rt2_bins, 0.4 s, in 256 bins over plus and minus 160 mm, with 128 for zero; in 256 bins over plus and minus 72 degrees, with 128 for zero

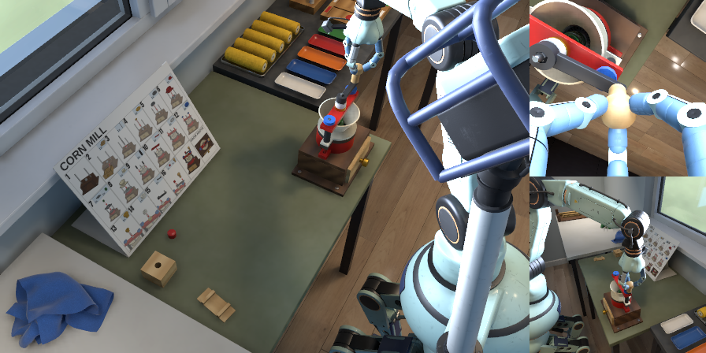R 359 -302 279, -1 6 -100, 0 -100 -6, 23, tips 0 -18 144, 17 10 145, -18 11 145. Base. Camera 20 762 1190, 31 -54 -78, -86 -50 0

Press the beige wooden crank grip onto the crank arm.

0 128 128 129 128 128 128 203 128 107 138 154 143 145 102 143 145 128 128 128
